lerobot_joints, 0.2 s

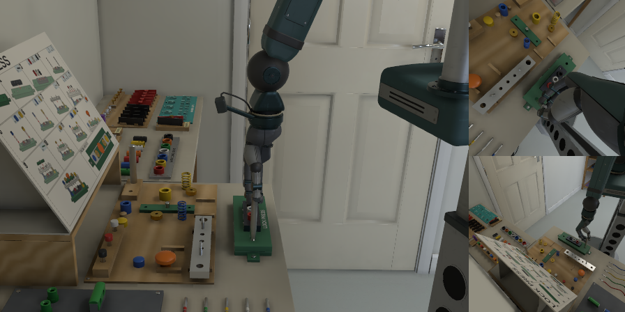R joints -81 45 113 21 95, 98 451 110, -58 15 -80, 77 -20 -60, 5, tips 14 34 124, 24 58 125, 6 51 124. Torso joints 770. Base. Camera -768 760 558, 89 -27 -37, -28 -96 3
{"j1.pos": -81.1, "j2.pos": 45.4, "j3.pos": 113.0, "j4.pos": 21.4, "j5.pos": 95.5, "grip.pos": 6, "thumb_x.pos": 14.0, "thumb_y.pos": 34.4, "thumb_z.pos": 123.8, "index_x.pos": 24.5, "index_y.pos": 58.4, "index_z.pos": 125.3, "middle_x.pos": 5.8, "middle_y.pos": 51.3, "middle_z.pos": 124.0, "t1.pos": 770.4, "forward.pos": 0.0, "left.pos": 0.0, "turn_left.pos": 0.0}

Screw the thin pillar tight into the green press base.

{"j1.pos": -82.9, "j2.pos": 44.5, "j3.pos": 115.5, "j4.pos": 19.8, "j5.pos": 125.7, "grip.pos": 0, "thumb_x.pos": 19.8, "thumb_y.pos": 51.4, "thumb_z.pos": 117.7, "index_x.pos": 21.6, "index_y.pos": 46.8, "index_z.pos": 120.7, "middle_x.pos": 6.1, "middle_y.pos": 51.5, "middle_z.pos": 124.3, "t1.pos": 770.4, "forward.pos": 0.0, "left.pos": 0.0, "turn_left.pos": 0.0}
